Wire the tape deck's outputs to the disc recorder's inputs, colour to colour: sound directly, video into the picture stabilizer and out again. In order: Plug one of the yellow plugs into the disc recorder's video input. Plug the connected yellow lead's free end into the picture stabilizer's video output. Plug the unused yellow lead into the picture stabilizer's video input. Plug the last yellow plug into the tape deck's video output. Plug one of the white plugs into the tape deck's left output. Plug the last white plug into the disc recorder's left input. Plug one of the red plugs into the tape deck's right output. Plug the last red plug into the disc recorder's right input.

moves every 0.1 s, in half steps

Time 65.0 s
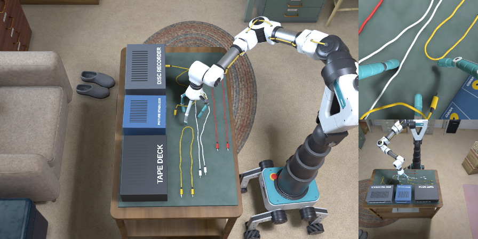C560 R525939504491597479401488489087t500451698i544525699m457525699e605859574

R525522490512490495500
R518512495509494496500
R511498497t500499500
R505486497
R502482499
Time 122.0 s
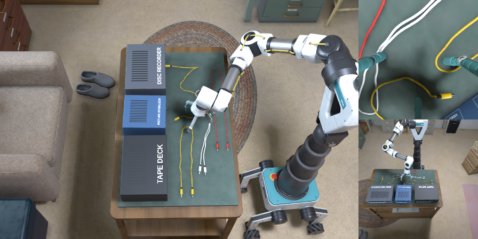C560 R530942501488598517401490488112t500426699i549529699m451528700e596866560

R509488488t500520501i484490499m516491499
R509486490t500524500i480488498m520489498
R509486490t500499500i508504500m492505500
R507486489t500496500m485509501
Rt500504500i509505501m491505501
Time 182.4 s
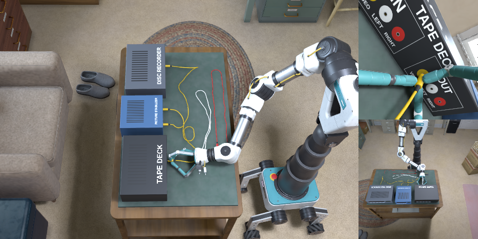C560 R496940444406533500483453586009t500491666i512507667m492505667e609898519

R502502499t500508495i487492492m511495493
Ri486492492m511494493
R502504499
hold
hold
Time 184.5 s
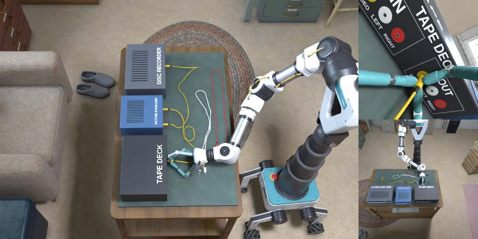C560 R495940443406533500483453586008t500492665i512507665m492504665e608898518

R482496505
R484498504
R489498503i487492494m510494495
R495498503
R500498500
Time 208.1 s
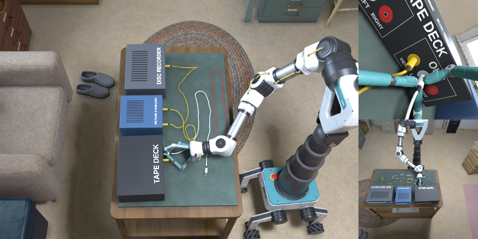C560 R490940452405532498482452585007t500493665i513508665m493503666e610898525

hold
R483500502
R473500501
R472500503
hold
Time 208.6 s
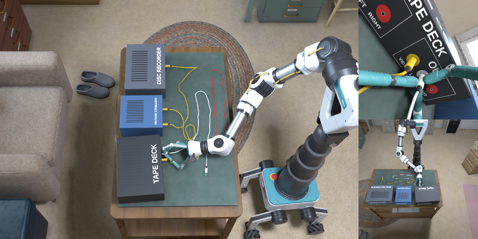C560 R487940452405532498482451585007t500493665i513508665m493503666e609897524

R494500498
R507500496
R510500494
hold
R507500496
hold
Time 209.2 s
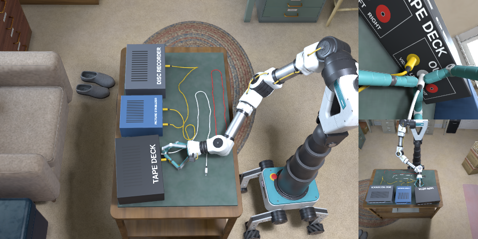C560 R487940452405532498482452586007t500493665i514508667m493503667e609897524

hold
R503500497500496500500
R501500498500492500500
R499500498500490500500
R498500499500488500500e503498519
R496500499500488500500
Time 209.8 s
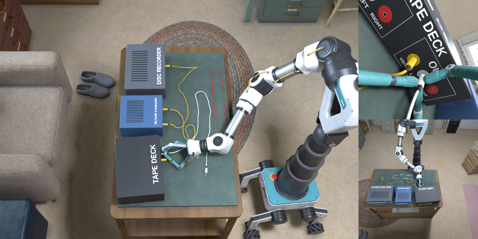C560 R487940452406532493478452585007t500493665i513508666m493503666e609897526

R494500498500488500500e508504515
R494498500502488501500e509504513
R492498500502488501500
Re506502508
R494500498500494500500
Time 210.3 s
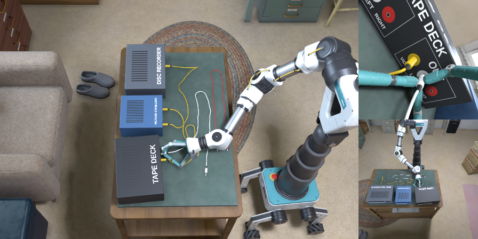C560 R487940452406532487472451582007t500493665i513508666m493503666e611897529

hold
hold
hold
hold
R503500497
R505502495
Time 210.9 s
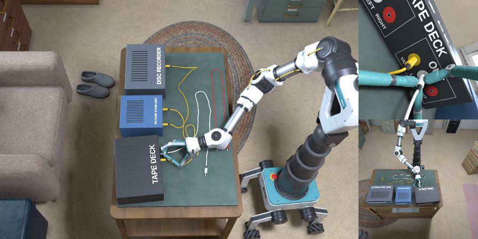C560 R487940452406532485470451582007t500493665i513509666m493503666e611897529

R510502494
R512502495
R514502495
R516502496
hold
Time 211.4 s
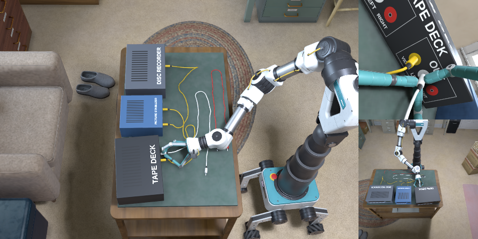C560 R487940451406532485470451582007t500493666i513509667m493503667e612898529

hold
hold
hold
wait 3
R509502498
R509502496
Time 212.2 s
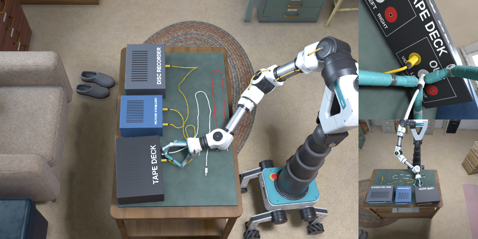C560 R488940451406532485470451582007t500493666i514509667m494503667e612898529

R511502497
R513502497
R515502498
R518502496
R519502497
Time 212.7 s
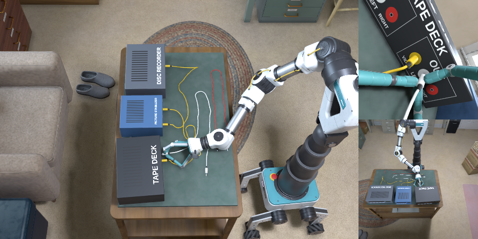C560 R489940451406532485470451582007t500493666i514509667m494503667e613898530

R518502496
R515502498
R515502498
R511496499t500505498i489495495m510496494
R511496499t500504499i491495496m508497496
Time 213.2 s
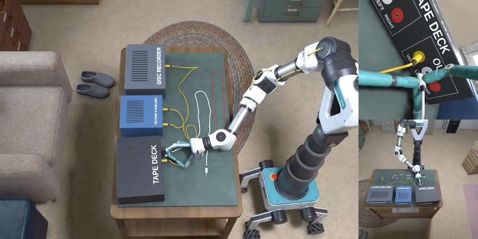C560 R492941451407532485470451582005t500495664i513507667m493502667e615899531

R511496499
R511498499
R509498498
R507498498
hold
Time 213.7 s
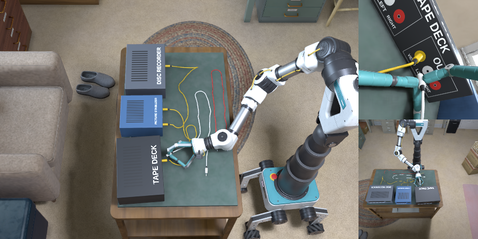C560 R494941451406532485470451582005t500495665i513507667m493503667e615900531

hold
hold
R502496499500506500500
R502494499499512502500
R502492499498520506500
R502492499498524508500
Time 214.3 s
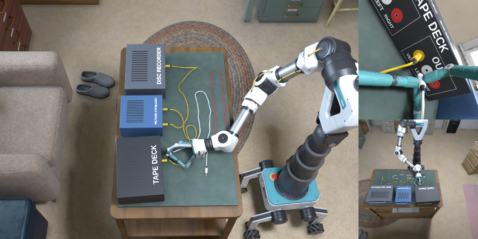C560 R494940451406532488473451583005t500495665i513507667m493503667e616901528

R502492499498528508500e502510447
R502492499498530508500e499508444
R502490499498530508500
R502490499500528508500
R499490498500522508500
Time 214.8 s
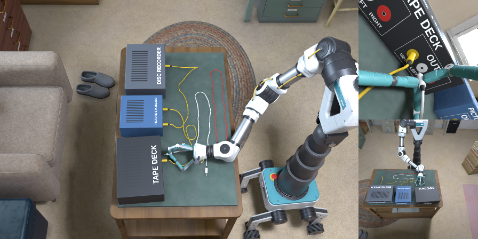C560 R494939453404526508494452587005t500495665i513507667m493503667e616903517

R494494498498518506500
R490496497
R488496499
hold
hold
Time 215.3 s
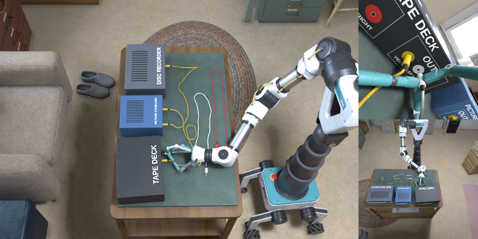C560 R492938453404524515502452588005t500495665i513507667m493503667e615902511

R501498498
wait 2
R499498498
hold
R497500497
R494500498
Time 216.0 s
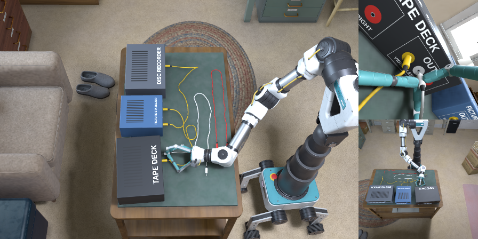C560 R491938453404524515502452588005t500495665i513507667m493503667e615902511

R494498498
R494498498
Rt500505498i489494494m509496494
Rt500506497i488494493m510495493
Rt500507497i487493493m512494493
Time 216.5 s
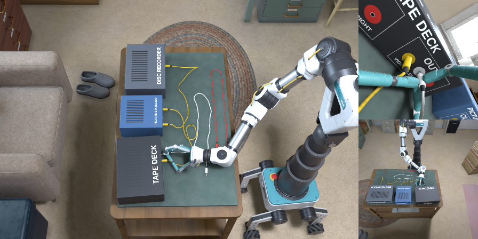C560 R490938453404524515502452588005t500495665i513507667m493503667e614902510

Rt500507496i486493492m512494492
hold
hold
hold
hold
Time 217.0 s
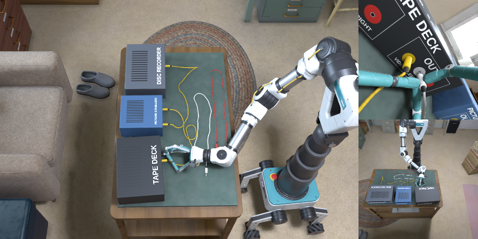C560 R490938453404524515502452588004t500496664i512508667m493501667e614902510

hold
R500496500
R499494502
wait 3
R498496499
R496498499t500505498i488492493m511496494
R494498498i489493494m511497494
